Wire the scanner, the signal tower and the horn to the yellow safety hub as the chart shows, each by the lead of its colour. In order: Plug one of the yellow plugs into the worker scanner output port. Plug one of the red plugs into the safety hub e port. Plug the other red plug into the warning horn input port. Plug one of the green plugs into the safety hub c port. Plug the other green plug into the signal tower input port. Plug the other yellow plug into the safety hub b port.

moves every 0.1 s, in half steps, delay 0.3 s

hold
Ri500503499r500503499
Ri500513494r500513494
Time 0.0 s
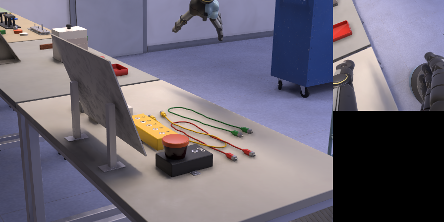C519 R531596794489578561599508507152t500408676i530590678m500590678r470590678e575442702

Ri500520490r500520490
Ri500528482r500528482
Ri500522485r500522485
Ri500515489r500515489
Ri500508494r500508494
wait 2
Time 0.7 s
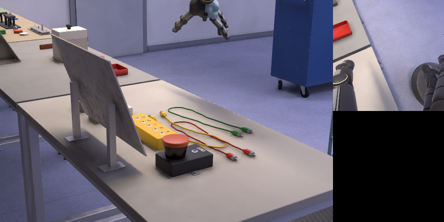C519 R531596794489578561599508507152t500407676i530617663m500590678r470617663e575442702

R497502495t500504500m500497500
R492506485t500507500m500493500
R493508483t500510500m500490500
Rt500511500m500489500
Rt500510499m500490499
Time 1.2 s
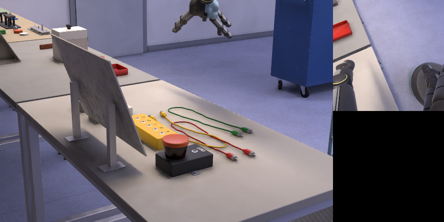C519 R531596793489578561599508507152t500409676i530624658m500588678r470624658e575443702

Rt500508499m500490499
Rt500506499m500490499
Rt500506500m500489500
R500502500t500507500m500489500
R500512500t500508500m500488500e500512500
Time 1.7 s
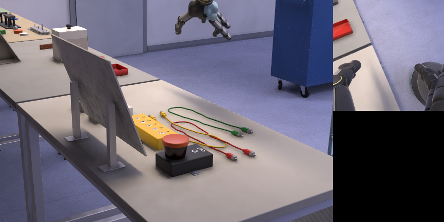C519 R530597791489578561599508507124t500424676i530623658m500571678r470623658e575443701

R500526500t500508500m500488500e500526500
R500540500t500509500m500488500e500540500
R500550500t500509500m500488498e499550498
R500554500t500509500m500488492e497554497
R500544500t500509500m500488487e499544498
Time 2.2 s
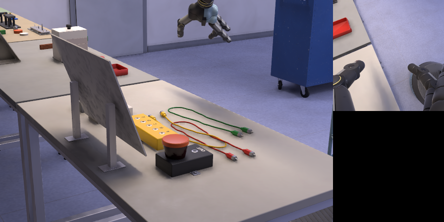C519 R530601791489578561599507507098t500433676i530623658m500555678r470623658e575446701

R500536500t500509500m500489485e500536500
R502534501t500509500m500490490e502534501
R502538501t500510497m500490495e502538501
R500544500t500511491m500491498e500544500
R500544500t500512487m500494499e500544500
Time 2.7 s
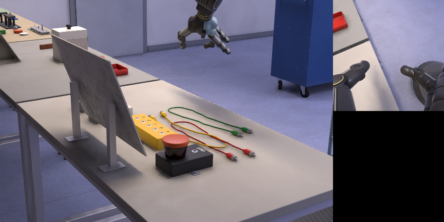C519 R530612791489578561599508507067t500445676i530623658m500535663r470623658e574458701

R499544502t500511484m500496499e500544500
R499544502t500510489m500498500e500544500
R500542500t500509494e500542500
R500540500t500507498e500540500
R500532500t500506500e502532501
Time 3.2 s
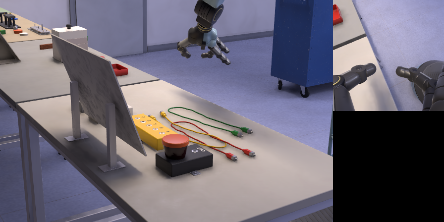C519 R530624791489578561599508507039t500463662i530623658m500525660r470623658e574469701

R500520500t500495503i500501499m500497499r500501499e503522503
Rt500503501m500500499
Rt500503500i500502498m500501500r500502498
hold
Rm500501501
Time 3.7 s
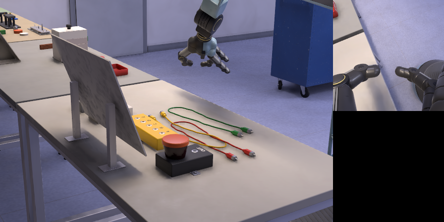C519 R530632791489578561599508508031t500469659i530623658m500523660r470623658e575478701

hold
R498502493497498503500
R489504476488490513500
R476502449475484522500
R464500420463478524500
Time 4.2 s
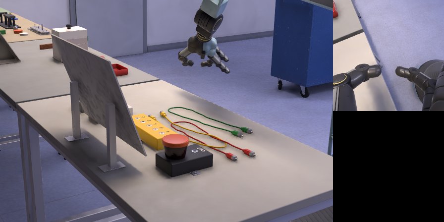C519 R530632791489578561599508508029t500473658i530623659m500525660r470623659e575478701

R452500402454476520500
R448502394451476510500
R450500401455478503500
R461500423466484496500
R470500439475488492500
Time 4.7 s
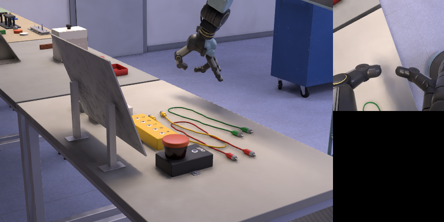C519 R521633772468588534595527518029t500473658i530623659m500525660r470623659e580475697

R472500448480490492500
R475500453482490490500
R477498458484492491500
R481500465488494490500
R483500466490494491500
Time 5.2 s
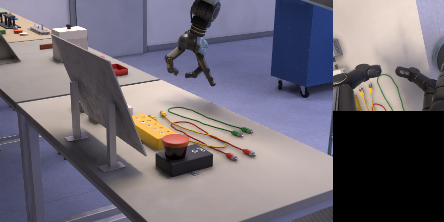C519 R512633753469595508593529522029t500473658i530623659m500525660r470623659e571461720

R483502468492494491500
R482502469492494491500
R482502469492496491500e467512630
R481500465493496489500e469522631
R477502458493494488500e468536620
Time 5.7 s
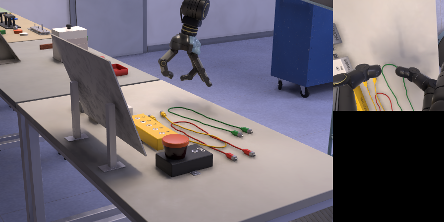C519 R508633744476597499594523525029t500473658i530623659m500525660r470623659e563456746

R476504449496492486500e467550603
R473504446496492486500e469558581
R471504443496494484500e471564556
R461508421500492479500e466582523
R451516399505488476500
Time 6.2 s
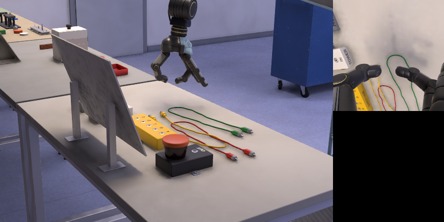C519 R502634733487599494595514529029t500473658i530623659m500525660r470623659e554463774

R446524389510488480500
R451528393513490485500
R460528411511492491500
R470530434510494495500
R482522463
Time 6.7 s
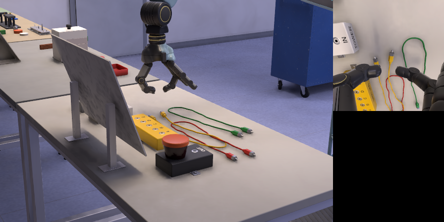C519 R491637710506600498593496537029t500473658i530623659m500525660r470623659e546485775

hold
hold
hold
R500522506
R503542511500498500500
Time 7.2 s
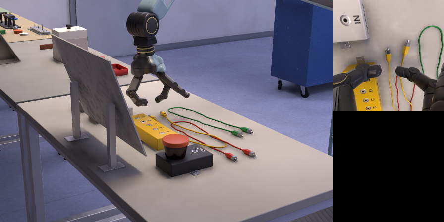C519 R486642699510599504591489540029t500473658i530623659m500525660r470623659e543501760

R504552514
R503546511
R504542507
R501538502
R500532500
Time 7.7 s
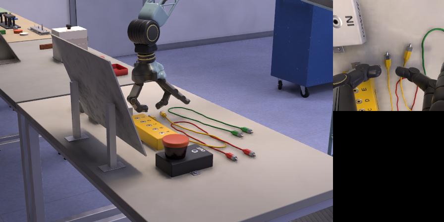C519 R486650701510599504591489541029t500473658i530623659m500525660r470623659e543505760

R500522500
R500510500
hold
hold
hold
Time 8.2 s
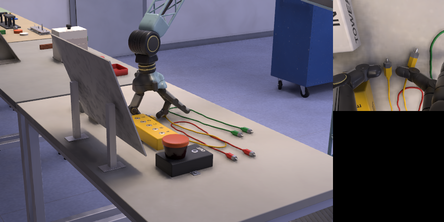C519 R487658701510599504591490541028t500473658i530623659m500525660r470623659e542512759

R501508502
R501514502
hold
Rt500499503
Rt500498503
hold
Rt500499503i500502498m500498500r500502498
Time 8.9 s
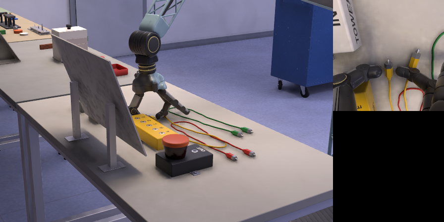C519 R486659701509600504591491541027t500475656i530623659m500525660r470623659e542512759

R504504501t500502502m500495500
R506500500t500503502m500495500
R506500500m500495500
Rt500503501m500495500
R502500501t500503501m500495500
Rt500503500m500495500
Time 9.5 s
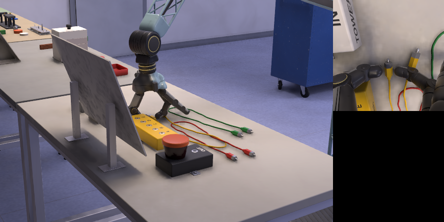C519 R486658701509600504591490541022t500476657i530622659m500521660r470622659e542512759

Rt500504500m500495500
Rt500504500m500495500
Rt500502498i500502498m500495497r500502498
Ri500500499r500500499
Rt500503498i500499500m500493496r500499500
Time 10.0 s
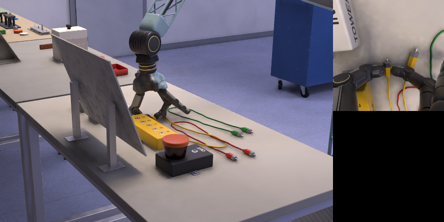C519 R487658701509599504591490541011t500480658i530622659m500515661r470622659e542512759

R500498500m500494498
R500492500t500504499i500502498r500502498
R500484500
R499472502
R500460500t500504498i500504497m500494497r500504497
R500468500
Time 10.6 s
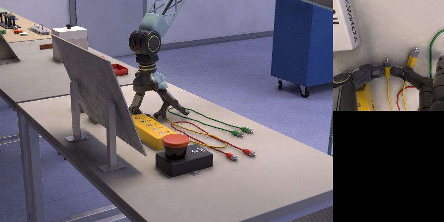C519 R487657701509599504591490541008t500481658i530616664m500512660r470616664e542511759

Rt500505498i500503497m500493496r500503497
Rt500506498i500501499m500492496r500501499
R498500499t500506497m500491495
Rt500507497i500496503m500490495r500496503
Rm500489494
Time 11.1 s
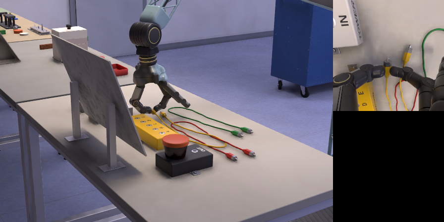C519 R487651701509599504591490541008t500481658i530619662m500512660r470619662e542506760

R502486492499506504500
R504462480495520511500t500508496i500496503m500487493r500496503
R507438462491538516500
R511426451488550519500t500509496i500496502m500485492r500496502
R512430441483558520500
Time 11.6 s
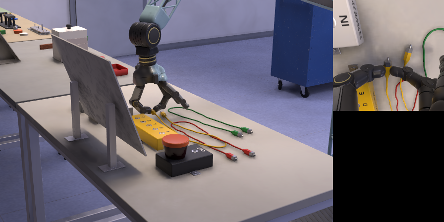C519 R487651700509600504591490540007t500482658i530615665m500512660r470615665e543505760

R515438436482560519500t500510495i500497502m500484491r500497502
R520452435479562514500t500510494i500497502m500483490r500497502
R520464433478562512500
R520476433477562508500t500511493i500497502m500482488r500497502
R523482432475560505500
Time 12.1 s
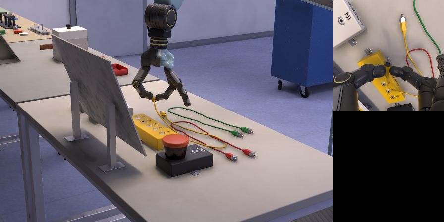C519 R489634687491599492600509496007t500482658i530610668m500512661r470610668e549481752

R525488432474560503500t500512493i500497502m500480487r500497502
R529494433473560498500
R529498433472560496500
R530500436473560492500t500513492i500497501m500478486r500497501
R532500437474560490500
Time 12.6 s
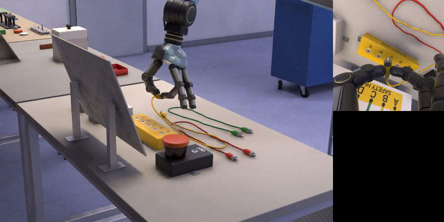C519 R495628669477595481581508442007t500482658i530607670m500512661r470607670e560469732

R534500437474560488500t500514491i500497501m500477484r500497501
R539500434475560486500
R541500433476558484500t500515491i500498501m500476483r500498501
R544498430478558483500
R549498423479558481500t500516490i500498502m500475482r500498502
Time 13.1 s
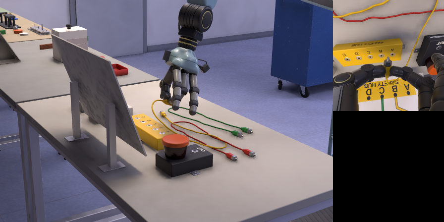C519 R502628652471592473538485409007t500482658i530602672m500512661r470602672e570468715

R557498415479558479500
R566500407479558479500i500497502m500474481r500497502
R570502400481556480500t500517489i500497501m500473480r500497501
R574504393484552478500
R576512394488548478500t500518489i500497501m500472479r500497501
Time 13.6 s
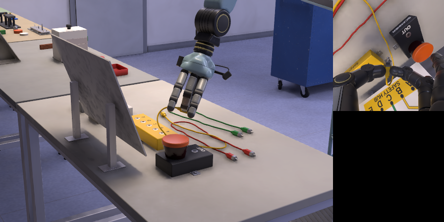C519 R514628633471591470482464408006t500482658i530601674m500512661r470601674e582469699

R575522397494542477500
R569540402503536478500
R563558408509532476500
R552566424515524479500
R535562448516516482500
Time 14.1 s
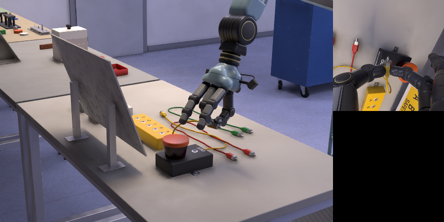C519 R533630606476593472436463433006t500483658i530596675m500512661r470596675e601476678

R521546473512508487500
R507524492
hold
hold
hold
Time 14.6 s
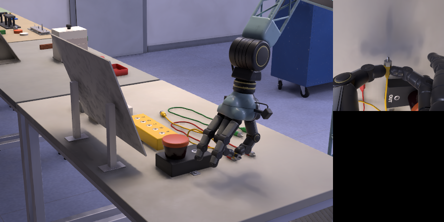C519 R546645590489599487419484444006t500483659i530596676m500512661r470596676e613502664

hold
hold
R498498501
hold
hold
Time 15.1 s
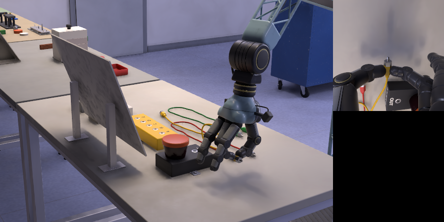C519 R546646589489599487419484444006t500483659i530596676m500512661r470596676e612503664

R500498500
hold
hold
R500520494501506502500
R500540487503512503500
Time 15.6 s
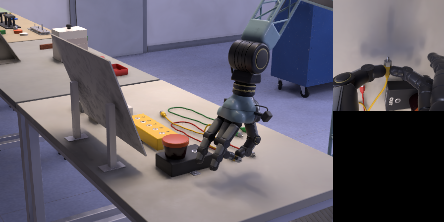C519 R545646589489599487419484444006t500483659i530596676m500512661r470596676e612503664

R501552484505516504500
R499544483503518505500
R500532492501512504500
R501520496
hold
R498502499
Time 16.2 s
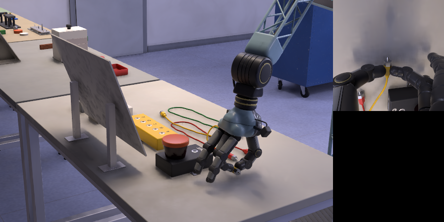C519 R545655586486599492414484452006t500483659i530596676m500512661r470596676e615515662

hold
hold
R500502500t500513492i500499501m500477485r500499501
R500504500t500505498i500499500m500492496r500499500
Rt500499500i500500499m500500501r500500499
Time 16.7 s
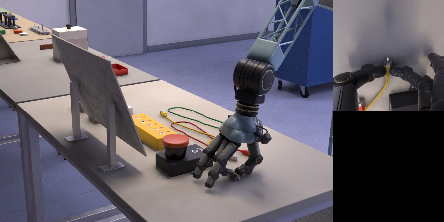C519 R545658586485598492413483454006t500483658i530596676m500512661r470596676e616519661

Ri500501500m500501500r500501500
Rt500498500i500501500m500501500r500501500
Rm500501499
Rt500496500m500503499
Rt500492500i500509495m500508499r500509495
Rt500488501i500517490m500512499r500517491
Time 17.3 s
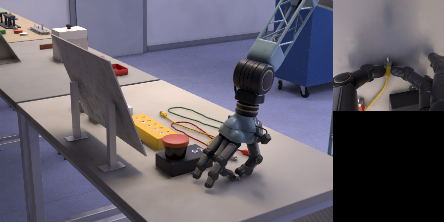C519 R545658586485598492413482454009t500482658i530596676m500514661r470596676e616519661

Rt500487502i500520488r500520488
R501494502t500489501i500519487m500505500r500517488
R501486502t500492501m500501500r500512491
R500472500t500495500i500508493m500499500r500509493
R501462504t500503500i500505496
